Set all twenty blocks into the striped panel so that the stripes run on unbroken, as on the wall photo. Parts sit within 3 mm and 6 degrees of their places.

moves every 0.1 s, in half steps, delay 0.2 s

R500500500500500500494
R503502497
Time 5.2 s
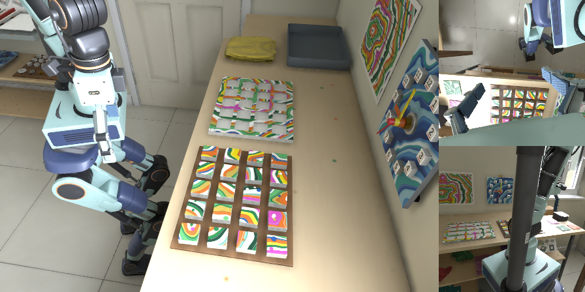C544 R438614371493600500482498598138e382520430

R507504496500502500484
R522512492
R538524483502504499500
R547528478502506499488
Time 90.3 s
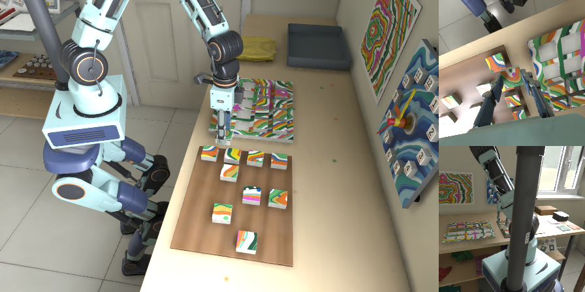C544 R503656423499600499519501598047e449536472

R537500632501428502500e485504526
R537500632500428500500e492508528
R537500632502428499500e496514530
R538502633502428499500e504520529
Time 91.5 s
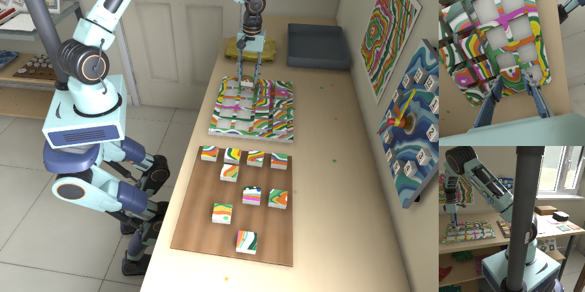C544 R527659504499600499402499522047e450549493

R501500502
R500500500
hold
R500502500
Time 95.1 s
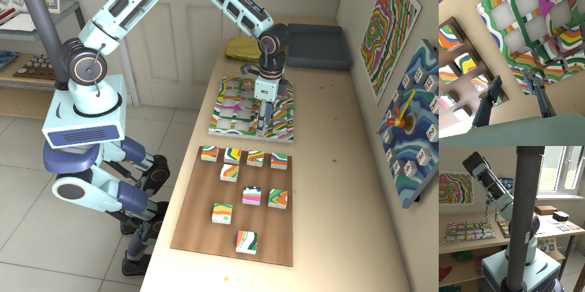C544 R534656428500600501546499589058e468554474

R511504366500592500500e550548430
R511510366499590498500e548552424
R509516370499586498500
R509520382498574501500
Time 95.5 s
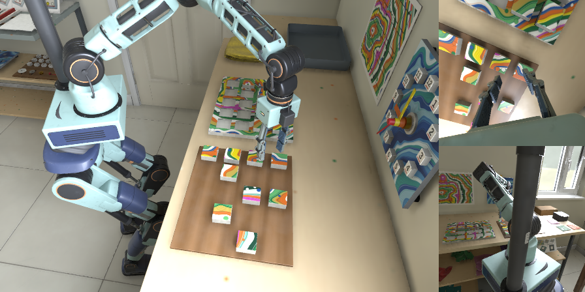C544 R536657398500600501592500539058e479563460

R507518401500556500500
R506512437499534498500
R502508466499516498500
R502502490
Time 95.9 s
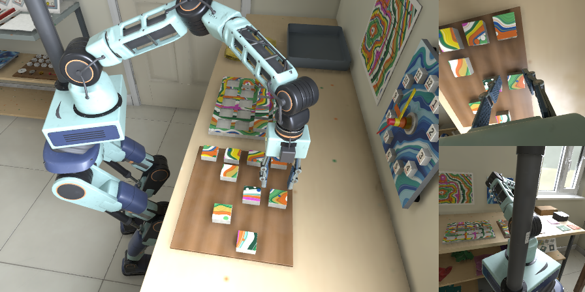C544 R538660373499600501599501486058e486574442

R500500497499502498500
R500500500
R500500500
R500502500
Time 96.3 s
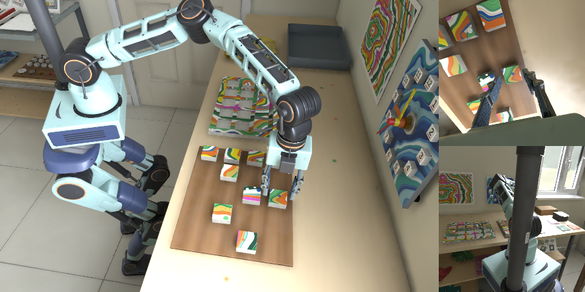C544 R538661369500600500598500478058e487576438

R500512500
R500522500500498500500
R502524499
R502522499500498500483e504516505
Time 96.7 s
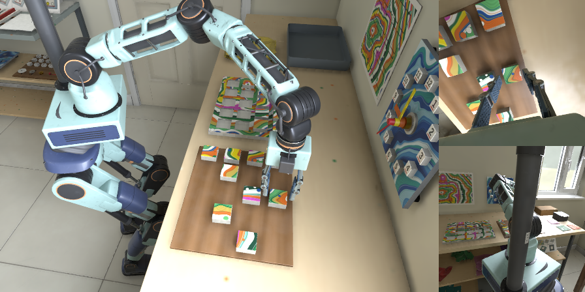C544 R538662369500600500598500478058e487576438

R500514500
hold
R500502500
hold
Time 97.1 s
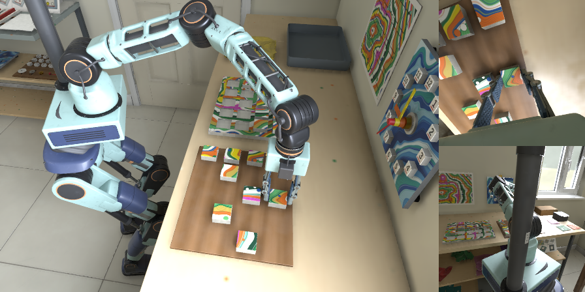C544 R538667369500600500598500479048e488579438

R500502500500500500492
hold
R500496500
R501486502
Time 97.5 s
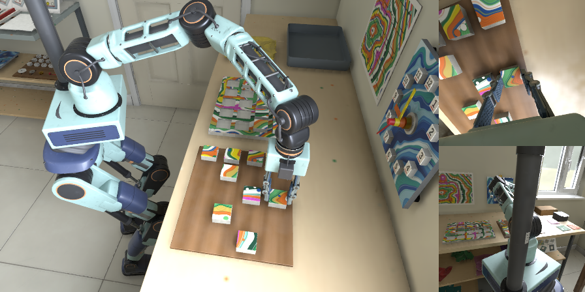C544 R538667369500600500598500479047e488579438

R499468508
R499454520500496500500
R494452548500484500500
R491460579498472501500e481458569
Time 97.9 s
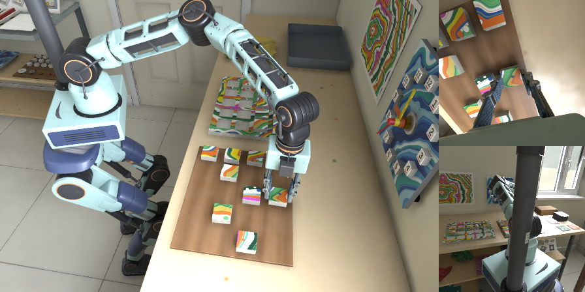C544 R538664369500600500598500479047e487577439

R488476608498460501500e473458592
R487490625500454503500e467462597
R485498632501450502500e459462593
R486500631501448502500e454464585
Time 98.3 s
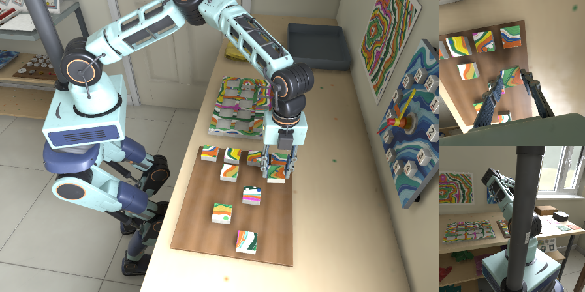C544 R537655385501600500600499498047e483568453

R486500634501448502500e452466579
R486500634501448502500e448468571
R486500634501448502500e446472566
R485500632501448502500e446476560
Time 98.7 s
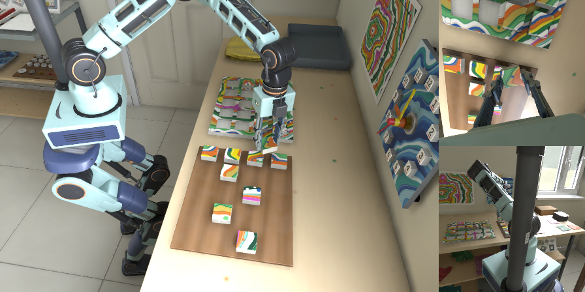C544 R534655413500600500593500536047e473560472

R485500632500448500500e445478556
R485500632500450500500e447482549
R486502634501450502500e450486543
R486504631501448502500e455492539
